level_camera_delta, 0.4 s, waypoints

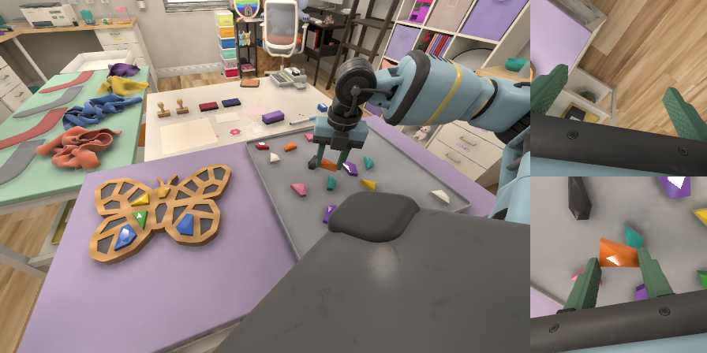R 170 353 392, 0 100 0, 98 0 -21, 43. L -433 146 -107, 0 100 0, -73 0 -68, 110. Base. Head -43 46. Camera 432, 0 72 70, 100 0 0

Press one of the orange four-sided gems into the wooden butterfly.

R352499492500503500490 L500500500 B500500500 E500500
